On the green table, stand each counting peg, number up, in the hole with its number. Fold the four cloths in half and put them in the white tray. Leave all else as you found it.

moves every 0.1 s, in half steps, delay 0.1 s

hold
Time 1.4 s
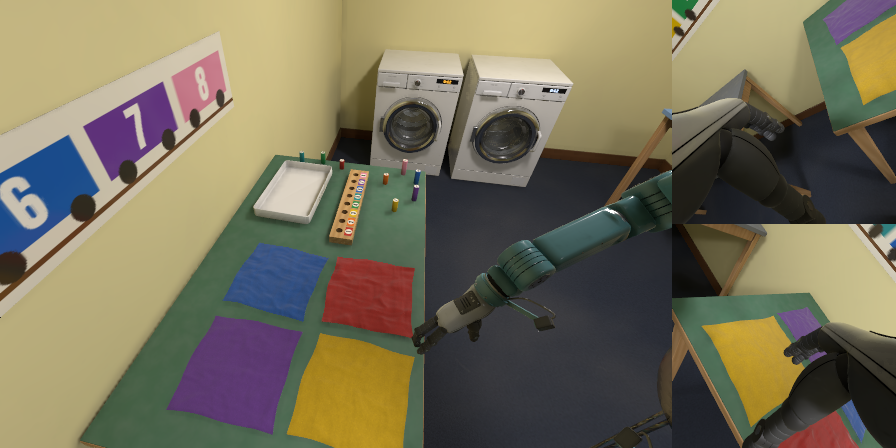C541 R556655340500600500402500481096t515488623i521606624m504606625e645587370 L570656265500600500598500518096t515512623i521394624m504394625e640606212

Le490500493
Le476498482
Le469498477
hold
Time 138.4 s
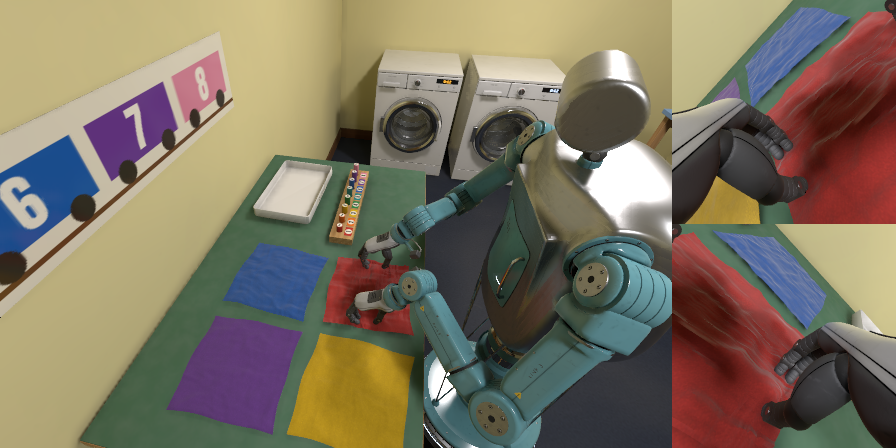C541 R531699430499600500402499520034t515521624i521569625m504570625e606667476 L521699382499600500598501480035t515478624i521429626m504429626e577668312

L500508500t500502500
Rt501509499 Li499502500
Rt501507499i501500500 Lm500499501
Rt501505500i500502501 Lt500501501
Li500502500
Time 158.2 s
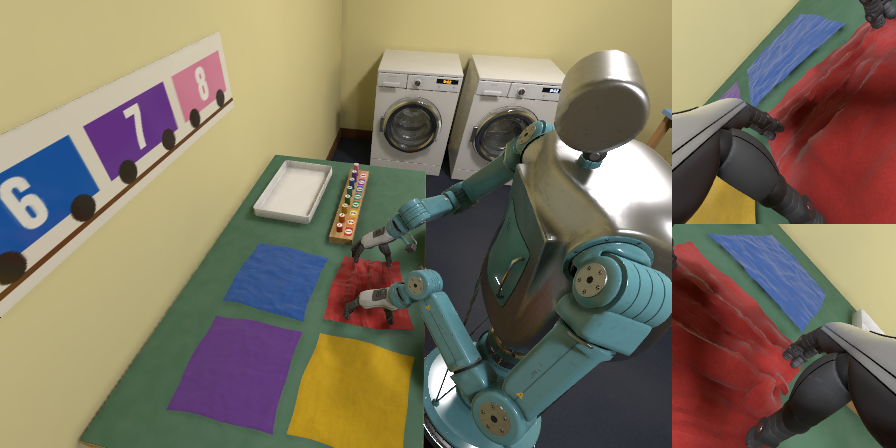C541 R529695431503600499402503520088t515496625i521598625m504598625e603665476 L523699383496600501598504479096t515512623i522394624m504393625e579669313

L500504500
L500504500
L500504500
L500504500
hold
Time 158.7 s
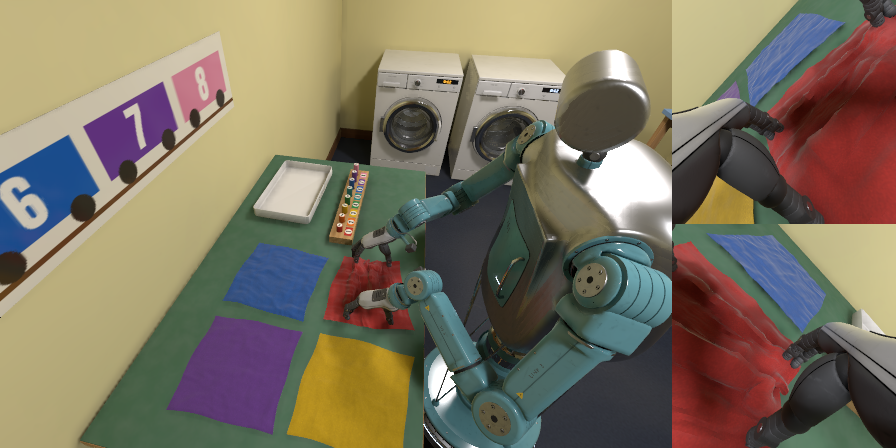C541 R529695431503600499402503520088t515496625i521598625m504598625e603665476 L523699383496600501598504479096t515512623i522394624m504393625e579669313

Lt501500500
L500504500t501498500i500501500m500501500
L498504501t500493502i499505501m500503500
L496504500t500482504i499512503m500509500
L494504501t501495502i500502501m500503500
L491504501i500501500m500503500
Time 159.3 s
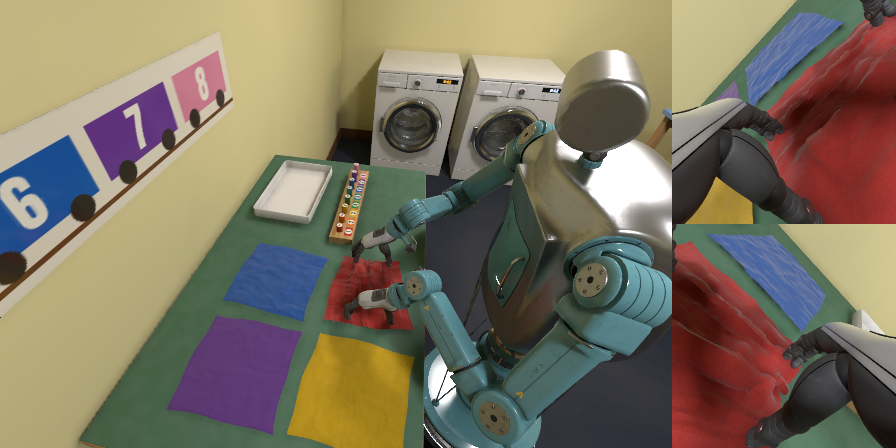C541 R529695431503600499402503520088t515496625i521598625m504598625e603665476 L523699383497600501598503479096t514512623i521400626m504397625e579669313

L491504501t501492502i500501500
L493502500t501481504i500509501m500504501
L493502500t501468504i500516502m500507501
L491504501t502459502i500521501m500511500
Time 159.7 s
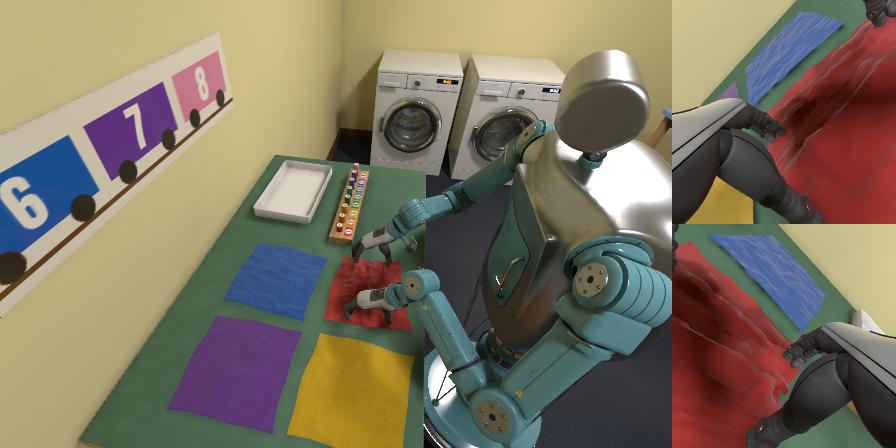C541 R529695431503600499402503520088t515496625i521598625m504598625e603665476 L522699383497600501598503479089t514508624i521406627m504402626e578669313

L489504502t502462500i499517500m500509500
L489506502t503466497i500511498m500507499
L488506500t501507498i500486498m500499500
L490504499t501517497
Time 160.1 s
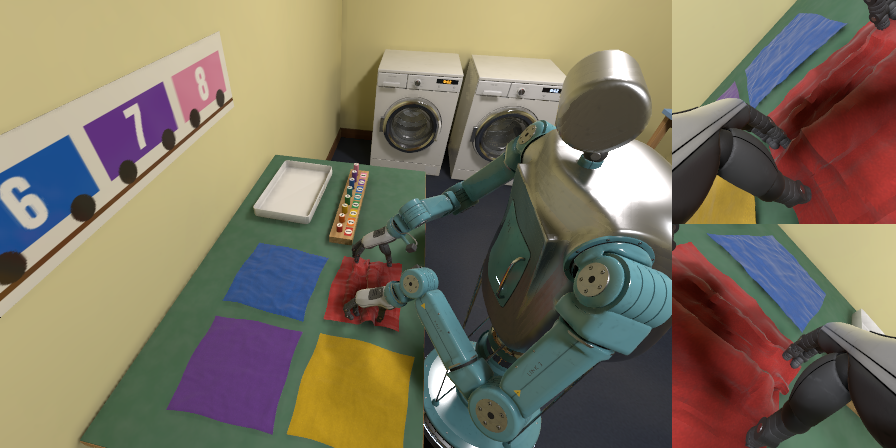C541 R529695431503600499402503520088t515496625i521598625m504598625e603665476 L521698384498600500598503479050t514484627i520426627m504412626e577668314

L491502501t501522497
L496502500t501508497i500503499m500506499
L497502502t501506498i500501500m500501500
L496502500t500499500
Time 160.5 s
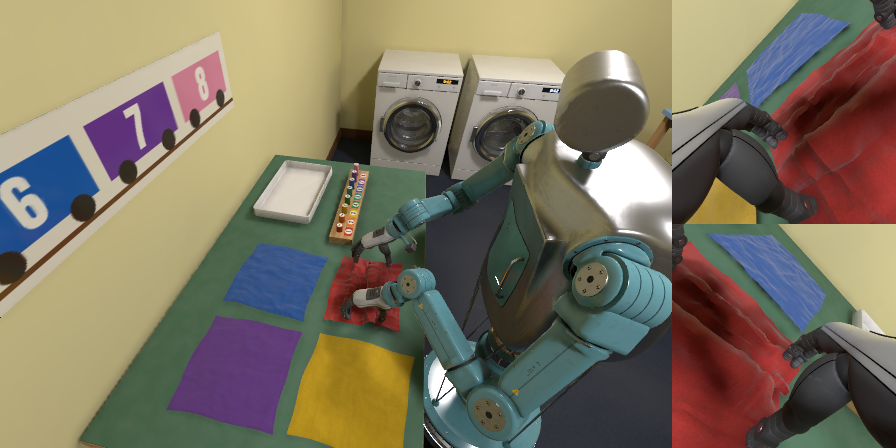C541 R529695431503600499402503520088t515496625i521598625m504598625e603665476 L519699384496600501598504479073t516499623i521411626m504411625e576668314

Lt499498501
Lt499496502
hold
Lt499496501
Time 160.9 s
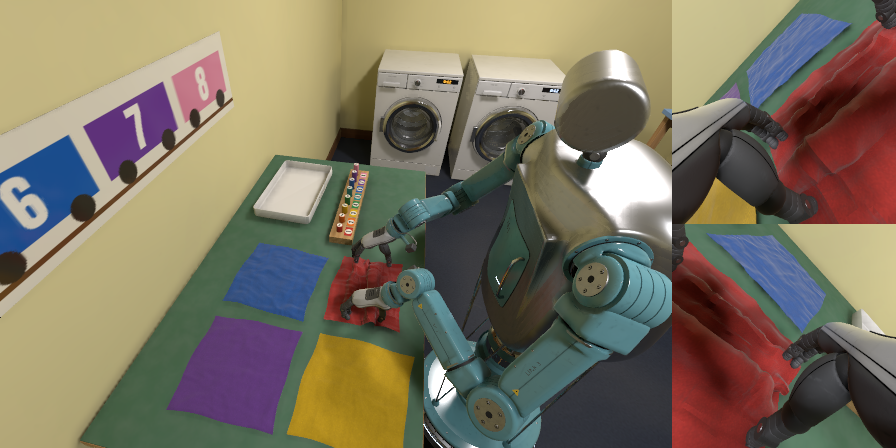C541 R529695431503600499402503520088t515496625i521598625m504598625e603665476 L519699384496600501598504479073t516498624i521411626m504411626e576668314

Rt500505500i500494500m500495500 Lt500494501i500503500m500505500
Rt500510500i500489500m500489500 Lt500495500
Rt500511500i500488500m500488500 L498502501i500503500m500505500
R500504500501500502500t500510500i500495500m500490500 Li500503500
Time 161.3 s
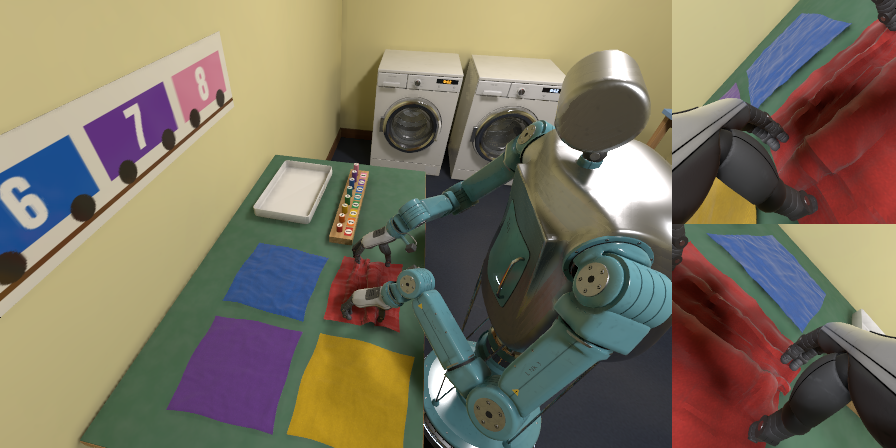C541 R529695431503600499402503520073t515503625i521590625m504591625e603665476 L519699384497600501598504480068t516497624i521414626m504415626e576668314

R500508500t500503500i500495500m500495500 L497500499500500500500t500495500i500503500
R500510500501500502500t500503500m500497500 L497500499t500494500
R500510500501500502500t500499500i500499500m500499500 L498500501500500500500t500494500
R500510500502500503500t500504500i500498500m500498500 Lt500496500m500502499
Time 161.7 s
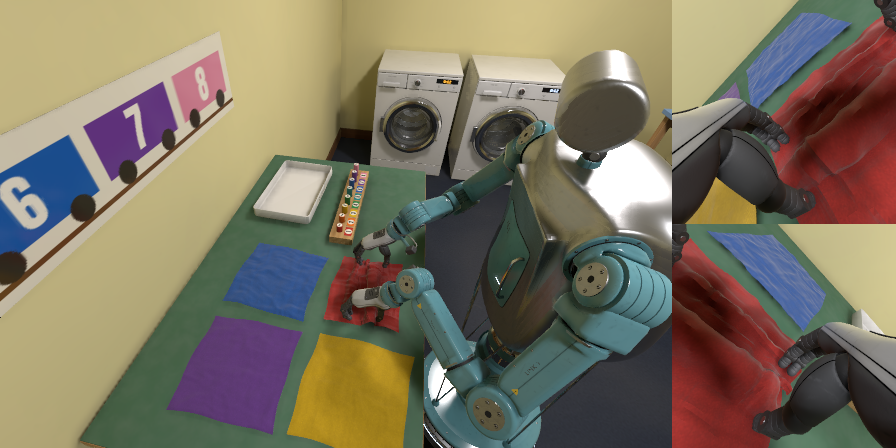C541 R529696431502600500402502520060t515509625i521584625m504584626e604666476 L519699384497600501598503480062t515493624i521417626m504416626e576668315

R500510500t500502500i500499500m500499500 L498500501499500498500t500492500i500505499m500504499
R500508500t500503500i500497500m500498500 Lt500498500i501500500m500501500
Rt500500499i500499500m500501500 L499498498m500499500
Rm500501500 L500498500i500498500
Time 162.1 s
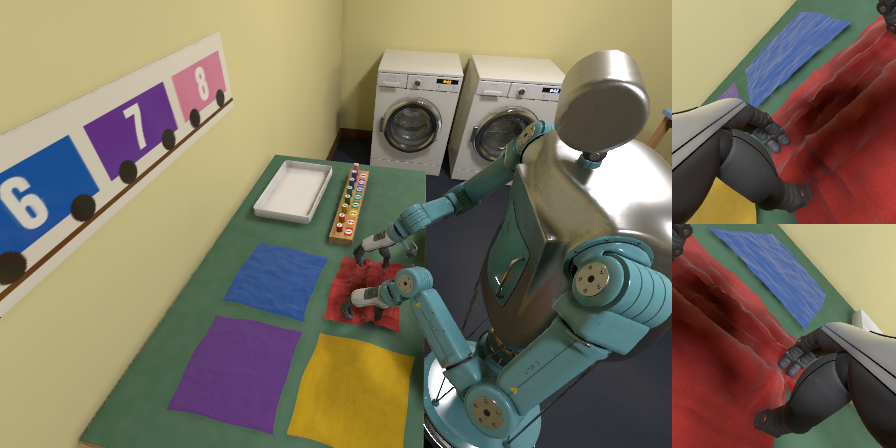C541 R529698432501600500402500521056t515511625i521582625m504582626e605666475 L518699384498600500598502480054t516488624i521419625m504419625e576668315

Ri500501500m500501500 L500498500499500498500
hold
L500500500501500497500
L500500500
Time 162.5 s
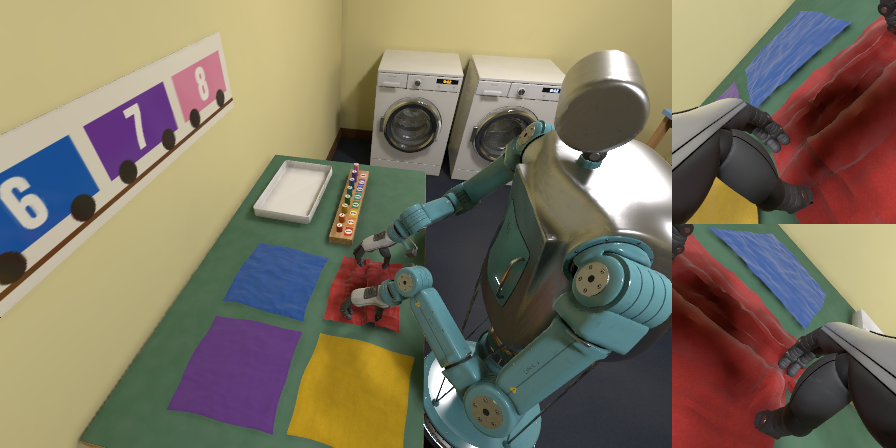C541 R529698432501600500402501521057t515511624i521583625m504583626e605666475 L518698384499600500598501480056t515489624i521418625m504417625e575668315

Rt500506501i500495500m500495500 Lt500495500i500505500m500505500
hold
Ri500495500m500495500 Lt500495500i500505500
Rt500504500i500495500m500495500 Lt500496500i500505500m500505500
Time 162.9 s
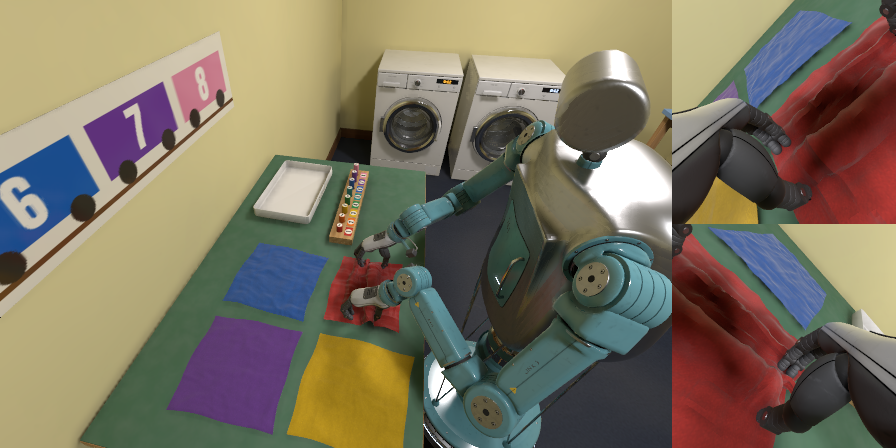C541 R529698432501600500402501521049t516515625i521579625m504579626e605666475 L518698384499600500598501480049t516485624i521422625m504421625e575668315

Rt500504500i500495500m500495500 Lt500496500i500505500
Rt500504500i500495500m500495500 Lt499496500i500505500m500504500
Rt500504500i500495500m500494500 Lt499496500i500505500m500504500
Rt499505500i500495500m500494500 Lt500496500i500505500m500504500
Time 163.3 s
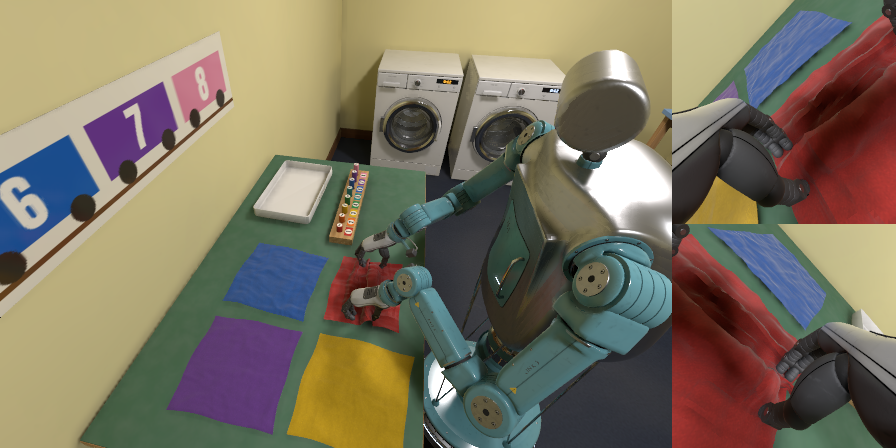C541 R529698432500600500402500521037t516520625i521572625m504573626e605666475 L518698384499600500598501480038t515480624i521428625m504427625e575668315

Rt499505500i500495500m500494500 Lt500496500i500505500m500504500
R500502500500500500500t500505500i500495500m500494500 Lt500496500i500505500m500504500
Rt500506500i500494500m500494500 Lt500496500i500505500m500504500
Rt500506500i500494500m500494500 Lt500496500i500505500m500504500
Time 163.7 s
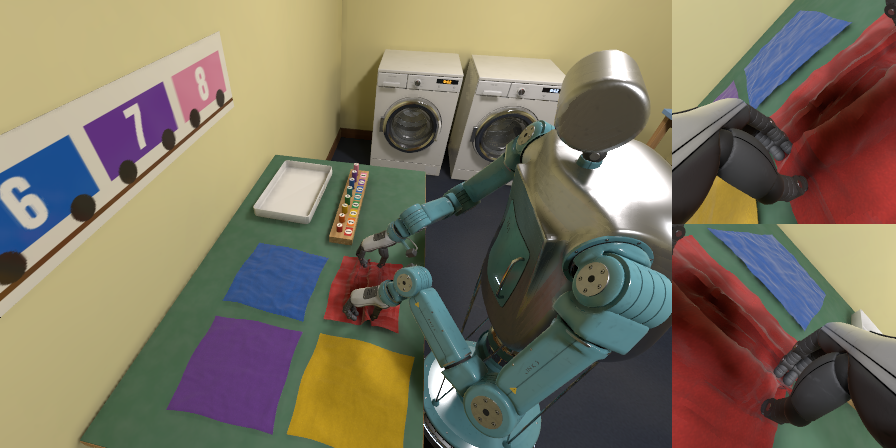C541 R529698432500600501402500521027t515525625i521567626m504567626e605666475 L518698384499600500598501480029t515476624i521434625m505431625e575668315

R502502499t500506499i500494499m500493499 Lt500495500i500505500m500504500
Rt500505499i500494499m500493499 Lt500495500i500505500m500504500
Rt500505500i500494500m500494500 Lt500495500i500505500m500504500
Rm500494500 Lt500495500i500505500m500504500
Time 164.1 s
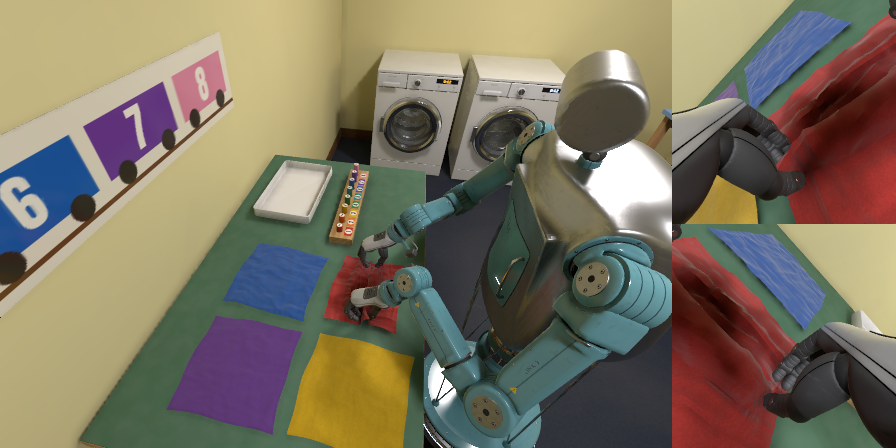C541 R529698432500600501402500521013t515532624i521560625m504560625e605666475 L518698384499600500598501480018t515471624i521440625m505436625e575668315

Rt500504500i500495500m500494500 Lt500495500i500505500m500504500
Rt500505500i500494500m500494499 Lt500495500i500506500m500504500
Rt500505500i500494500m500494500 Lt500495500i500506500m500504500
Rt500505500i500494500m500494500 Lt500495500i500506499m500505500
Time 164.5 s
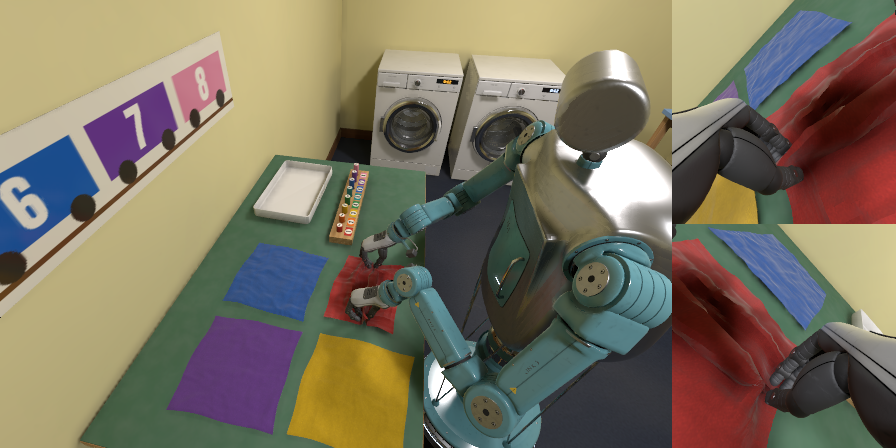C541 R529698431500600501402500521002t515536625i521554626m504553625e605666475 L518698384499600500598501480007t515465625i521446626m505441625e575668315

Rt500506500i500494499m500494500 Lt500495500i500507498m500505500
Rt500506500i500495498 Lt500494500m500505500
Rt500507499 Lt500493500m500505500
Rt500507499 Lt500496499i500501500m500505500
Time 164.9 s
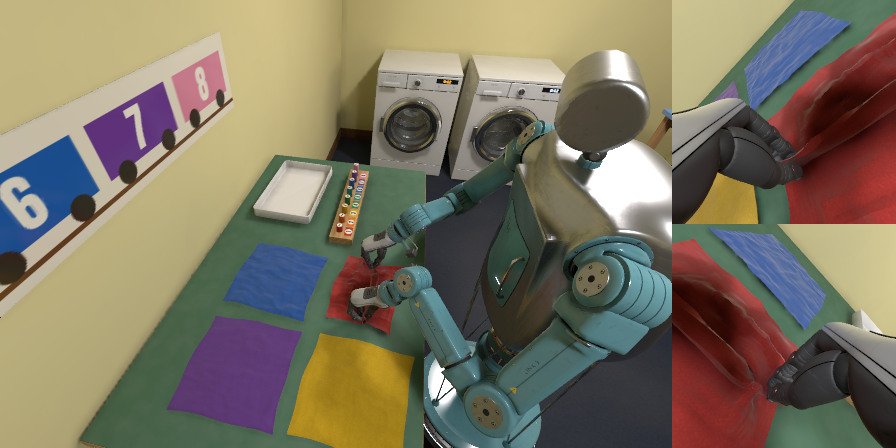C541 R529698431500600501402500521000t515541625i521550625m504548626e605666475 L518698384499600500598501480000t515462626i521449626m505447626e575668315

Rt501506498m500497499 Lt500497499m500505500
Rt501510496i499493498m500496498 Lt500494498i500503499m500501499
Rt502513495i499490497m501494497 Lt500488497i499506498m500502498
Lt501484495i499509497m500503498
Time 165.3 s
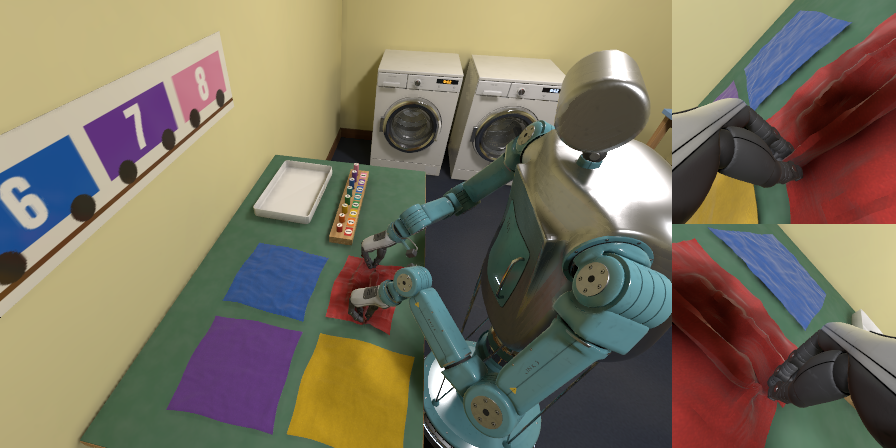C541 R529698431500600501402500521000t515543625i521551626m504547626e605666475 L518698384499600500598501480000t515462626i522448626m504448626e575668315

Lt501482494i499510496m500505497
hold
Rt501513495i498491496
hold
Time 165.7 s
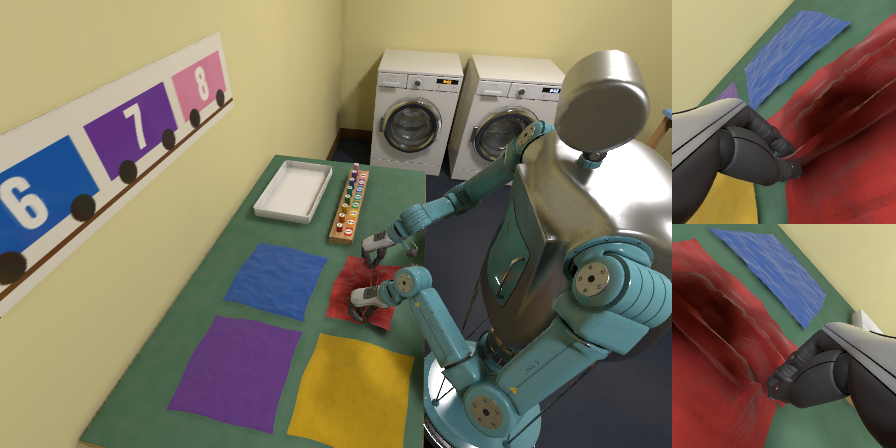C541 R529698431500600501402500521000t515543625i522550625m505547626e605666475 L518698384499600500598501480000t516461625i522448626m504449625e575668315

Lm500504498
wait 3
Rt502510496i499492497m500498498 Lt500486495i498509497m501502499
Rt500491502i501511503m499516504 L498500501t499505501i499490502m500485504
Rt500462503i502533504m499544504 Lt499535501i500464502m500462504
